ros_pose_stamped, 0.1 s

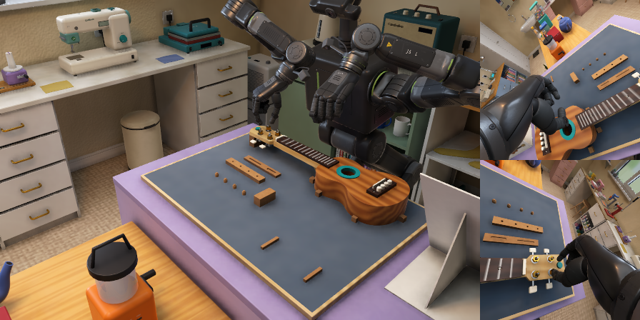R 407 -14 111, 0 0 -100, 86 -51 0, 11, tips 15 29 124, 15 65 125, 6 43 74, -10 40 66, -21 39 60. L 434 236 203, 0 -1 -100, -100 0 0, 10, tips 17 -29 106, 17 -65 108, 6 -43 74, -10 -40 66, -21 -39 59. Base. Camera 1245 870 686, -55 -66 -51, -77 64 -1
right_pose: {position: {x: 0.4072, y: -0.0135, z: 0.1106}, orientation: {x: 0.868, y: 0.496, z: -0.001, w: 0.000}}
right_gripper: {position: 0.0106}
right_thumb: {thumb_x: 0.0147, thumb_y: 0.0286, thumb_z: 0.1242}
right_index: {index_x: 0.0154, index_y: 0.0649, index_z: 0.1254}
right_middle: {middle_x: 0.0063, middle_y: 0.0433, middle_z: 0.0742}
right_ring: {ring_x: -0.0099, ring_y: 0.0404, ring_z: 0.0662}
right_little: {little_x: -0.0211, little_y: 0.0389, little_z: 0.0595}
left_pose: {position: {x: 0.4336, y: 0.2362, z: 0.2027}, orientation: {x: 0.708, y: -0.706, z: 0.003, w: 0.001}}
left_gripper: {position: 0.0101}
left_thumb: {thumb_x: 0.0173, thumb_y: -0.0289, thumb_z: 0.1063}
left_index: {index_x: 0.0175, index_y: -0.0646, index_z: 0.1080}
left_middle: {middle_x: 0.0063, middle_y: -0.0434, middle_z: 0.0742}
left_ring: {ring_x: -0.0099, ring_y: -0.0402, ring_z: 0.0660}
left_little: {little_x: -0.0211, little_y: -0.0388, little_z: 0.0595}
base: {forward: 0.0000, left: 0.0000, turn_left: 0.000}

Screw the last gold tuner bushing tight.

right_pose: {position: {x: 0.4032, y: -0.0135, z: 0.1101}, orientation: {x: 0.715, y: 0.700, z: 0.000, w: 0.001}}
right_gripper: {position: 0.0102}
right_thumb: {thumb_x: 0.0146, thumb_y: 0.0288, thumb_z: 0.1241}
right_index: {index_x: 0.0157, index_y: 0.0652, index_z: 0.1255}
right_middle: {middle_x: 0.0062, middle_y: 0.0434, middle_z: 0.0744}
right_ring: {ring_x: -0.0099, ring_y: 0.0405, ring_z: 0.0659}
right_little: {little_x: -0.0213, little_y: 0.0394, little_z: 0.0591}
left_pose: {position: {x: 0.4337, y: 0.2359, z: 0.2029}, orientation: {x: 0.708, y: -0.706, z: 0.003, w: 0.001}}
left_thumb: {thumb_x: 0.0173, thumb_y: -0.0290, thumb_z: 0.1063}
left_index: {index_x: 0.0172, index_y: -0.0651, index_z: 0.1078}
left_middle: {middle_x: 0.0063, middle_y: -0.0436, middle_z: 0.0745}
left_ring: {ring_x: -0.0099, ring_y: -0.0402, ring_z: 0.0662}
left_little: {little_x: -0.0216, little_y: -0.0388, little_z: 0.0595}
